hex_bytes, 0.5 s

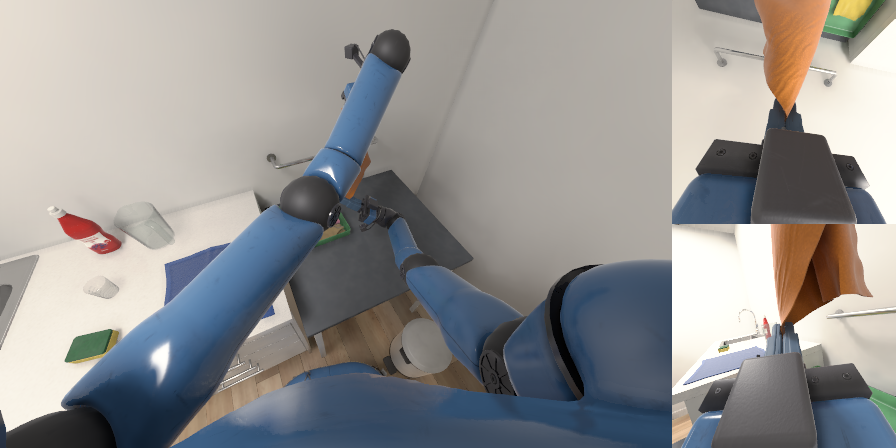R 30 579 562, -89 -44 12, 13 0 99, 5. L 44 314 629, -25 79 56, -91 0 -40, 6. Base. Head -10 52. Camera 1631, 0 79 61, 100 0 0

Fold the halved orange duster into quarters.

8A98357F184164E6FAF338819E78D39277C961CF1F800800800800800
